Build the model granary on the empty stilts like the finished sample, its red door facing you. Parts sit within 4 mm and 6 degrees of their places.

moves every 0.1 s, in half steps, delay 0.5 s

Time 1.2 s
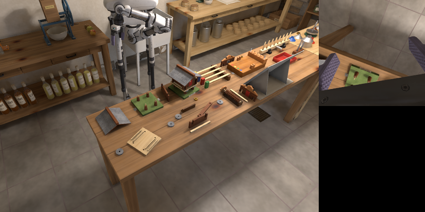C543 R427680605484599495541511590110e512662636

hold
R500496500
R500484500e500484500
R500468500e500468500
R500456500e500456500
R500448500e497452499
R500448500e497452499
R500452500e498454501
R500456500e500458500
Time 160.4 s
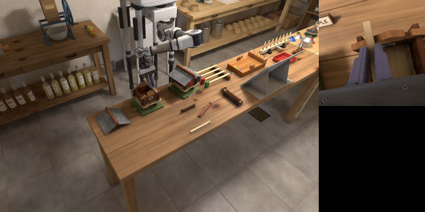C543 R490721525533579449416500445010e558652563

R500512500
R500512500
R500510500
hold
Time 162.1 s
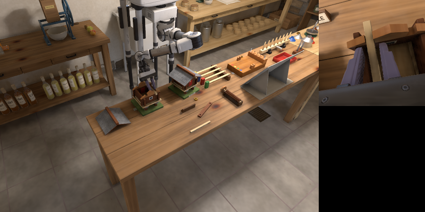C543 R490726525534579449417500444024e557655562

R529450481500514500500
R555456466500524500500
R572472455497532499500
R575490454497536499500
R572502455497538499500
R566506458498538501500
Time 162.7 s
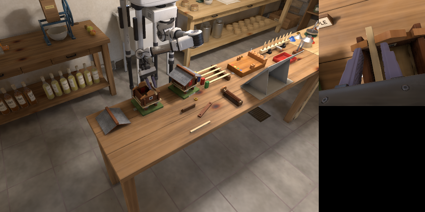C543 R493719524532579448414500449043e561651566

R564508462500538500500
R560510463499538498500e548512570
R556510465497538499500
R555510466498538501500
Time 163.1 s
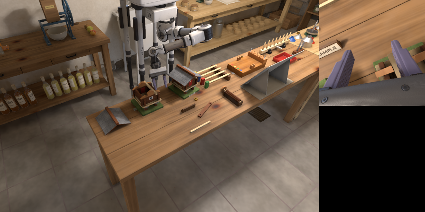C543 R510716513516578440403500475059e579651582

R556510468498538501500
R556510468498538501500
R554510469498538501500
R556508468497538499500
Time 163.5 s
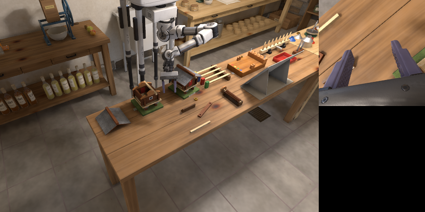C543 R521718506501578437400501499059e590654597

R556508468497538499500
R556510468498538501500
R557510467500538500500
R560512468499538498500
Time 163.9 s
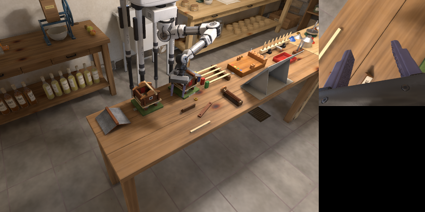C543 R532720500483577439403500526059e595658606

R561512465497538499500
R565512465497538499500
R571512463500536500500
R573512462500534500500
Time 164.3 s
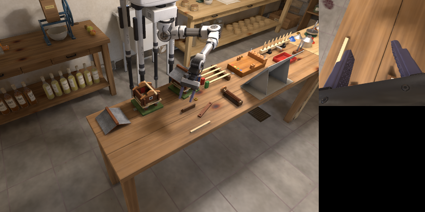C543 R544722493467577445414499551059e597667608

R567512464497530499500
R558510469497522499500
R545508478499514498500
R532504484499510498500
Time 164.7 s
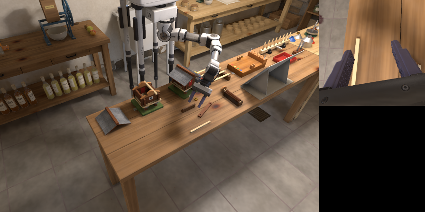C543 R558724485453576455431499572059e595681601

R518502491
hold
hold
hold
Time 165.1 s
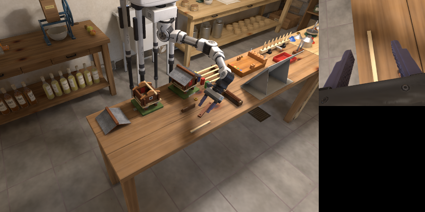C543 R570726479445575463444500583059e589684590

R489516492500500500468
R477532485
R467548478
R469554478500498500500
R470560479
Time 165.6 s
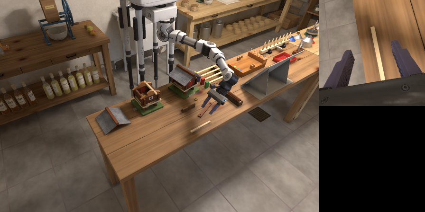C543 R572727478445575464446500584059e588684587

R473562482
R477564485
R483566488
R487564493
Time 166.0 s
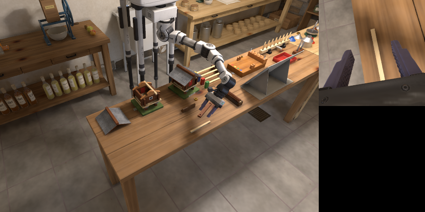C543 R566735474445575465446500584040e585689584

R494560496
R497548499500498500500
R500534500
R500516500
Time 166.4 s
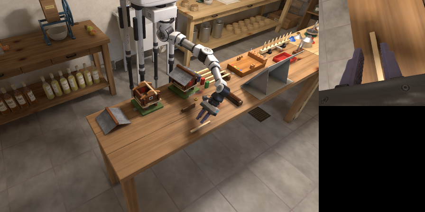C543 R562747471445575464446500584027e580695580

hold
hold
R502500499500500500472
hold
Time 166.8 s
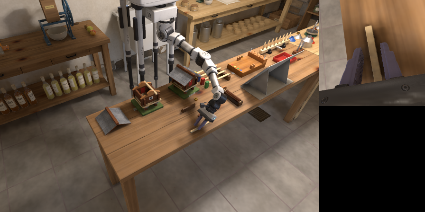C543 R561759470445575464445500584027e578701579

R500500500
hold
hold
hold
hold
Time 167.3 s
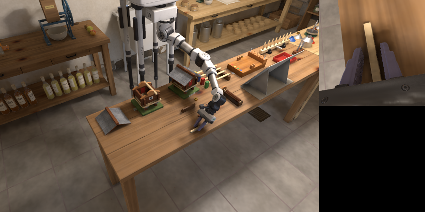C543 R561760470445575464445500584027e578701579

hold
hold
hold
R500476500500498500500
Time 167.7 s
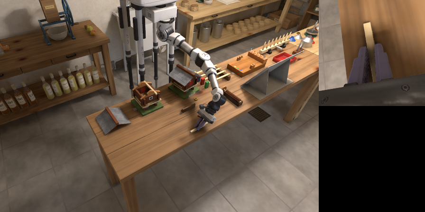C543 R561760470445575464445500584010e578701579

R496450500500494500500
R483426506500484500500
R465418515500474500500
R450420525500466500500
R437432531500464500500
R431448537501462502500
R431458537499460503500
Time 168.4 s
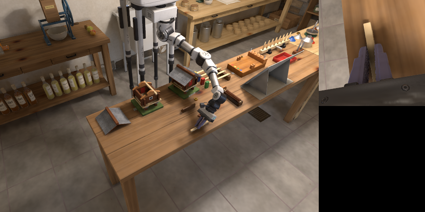C543 R560753470446575462443500582010e582697583

R433466536499460503500
R433472536501462502500
R436476534501462502500
R436476534501460502500
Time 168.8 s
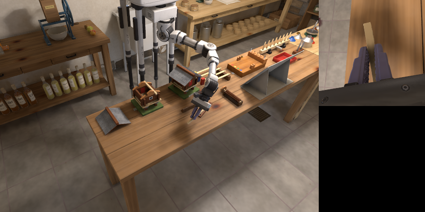C543 R549738476458576450424501565010e592683594

R438476533501460502500
R440476532501460502500
R442476531501460502500
R440474532500460500500
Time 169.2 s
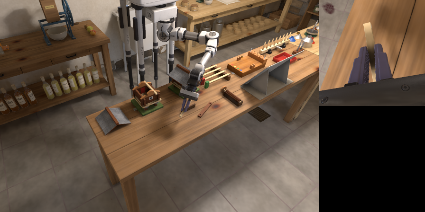C543 R535731483474575440409501541010e592664596

R439474535500460500500e458480447
R437474536500458500500e451474442
R436474537500460500500
R433474540500460500500
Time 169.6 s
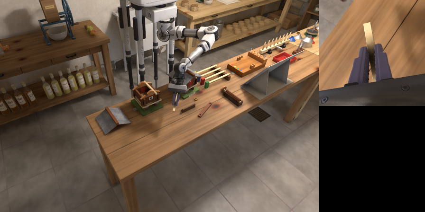C543 R523726490491575435401500514010e588659590

R426472544500460500500
R420472546500460500500
R417474548500464500500
R417478548500468500500
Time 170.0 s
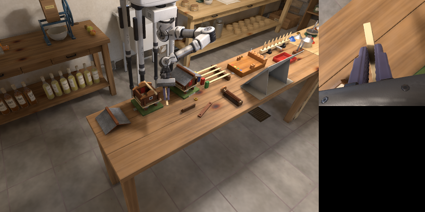C543 R510720498510575435401500484010e578655579

R426490544502478499500
R437502536502488499500
R458514523
R477520512
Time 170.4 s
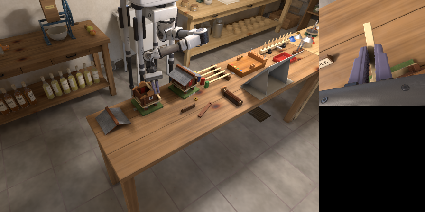C543 R494714507528575440409500458010e560652564

R491514504
R498506501
hold
hold
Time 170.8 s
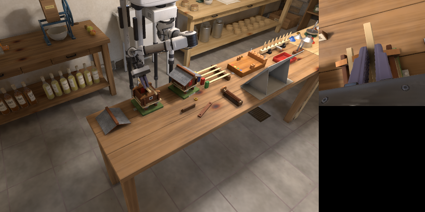C543 R479713516536575445416501445010e545652557

R500510500498498501500
R502520499
R502524499
R500520500
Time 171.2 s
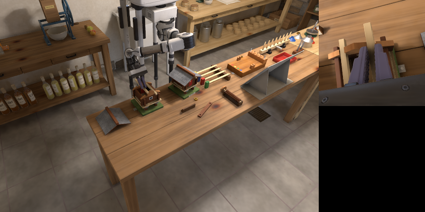C543 R477715517536575445416501445010e544654556

R500514500
R500512500
R500512500
R500512500
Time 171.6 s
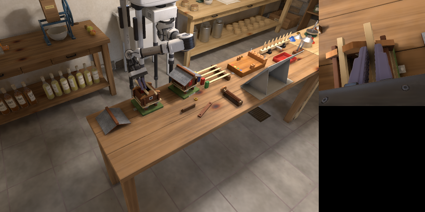C543 R477719516537575445417500445010e544655555

R500512500
R500512500
R500512500
R500512500
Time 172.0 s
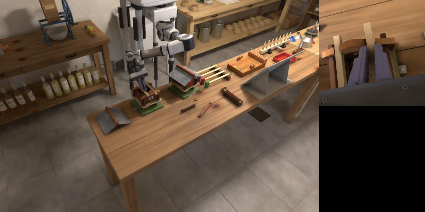C543 R477721517537575445417500445010e543657555

R500510500
R500508500
R500506500
hold
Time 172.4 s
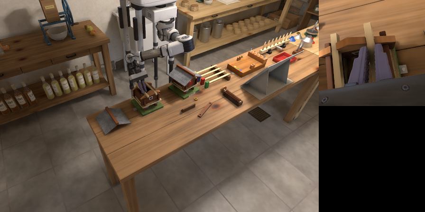C543 R477724516537575445417500445010e543658554

R500502500
hold
R500502500500500500514
hold
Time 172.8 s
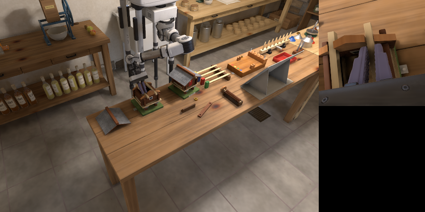C543 R477726517536575445417500445010e543659554

hold
hold
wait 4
R497480499500500500535
R488464495e490476503
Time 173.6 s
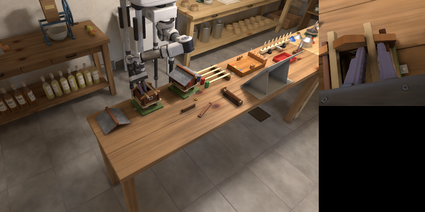C543 R477726517537575445417500445024e543659554

R462470483
R432486471499500498500
R413502465
R407512461497500499500
R407518461495500498500
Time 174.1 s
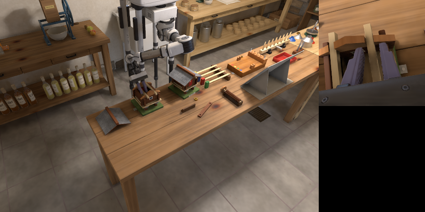C543 R476722516536575445417500445024e542657554

R407520461
R404522460496502497500
R407522461
R412520463496502500500
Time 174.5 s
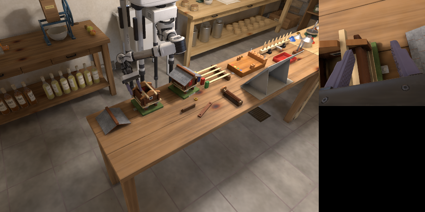C543 R460722509537574444417500444059e526659550

R418518465496502500500
R429516470
R441514476
R457510481497500499500
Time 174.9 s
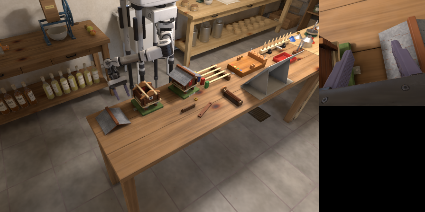C543 R440726501539572443417501445059e505664548

R469508487
R483504493
hold
hold
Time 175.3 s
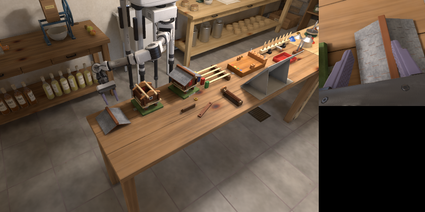C543 R425729495539571442417500445059e488669550

hold
R507512487500500500474
R514528475
R519542471
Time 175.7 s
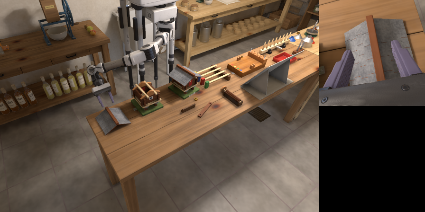C543 R421731493539571441417500445059e483671552

R518550473
R513554482
R507552492500498500500
R501542497
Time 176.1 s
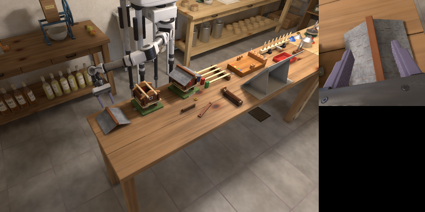C543 R423733491539571441417500445059e484672552

R499530498
R500516500
hold
hold
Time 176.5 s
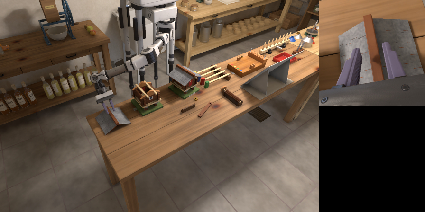C543 R425744487540571441417500444033e484679551

R500500500501500502474
hold
hold
hold
